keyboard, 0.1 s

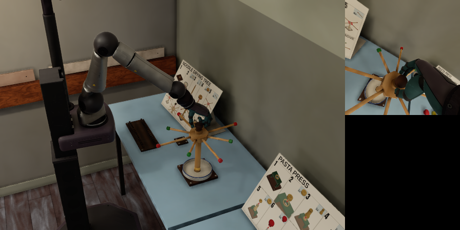R 118 1060 1522, -1 100 -1, 97 2 25, 43, tips 15 18 124, 24 76 126, 6 76 126, -10 40 66, -21 39 60. Base. Camera 2115, 0 55 83, 100 0 0

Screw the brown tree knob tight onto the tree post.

> q11
